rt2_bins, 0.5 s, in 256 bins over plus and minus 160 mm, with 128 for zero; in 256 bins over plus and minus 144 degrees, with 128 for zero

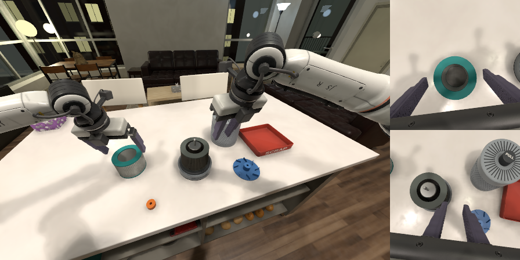R 488 -130 190, 32 9 -94, 26 -96 0, 36. L 520 228 113, 33 -1 -94, -2 -100 0, 128. Base. Head -5 38. Camera 156 -8 474, 78 -7 -62, -9 -100 0

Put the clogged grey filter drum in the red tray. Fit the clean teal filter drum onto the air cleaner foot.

0 137 189 130 128 127 134 183 128 128 128 128 128 128 0 128 128 128 128 128
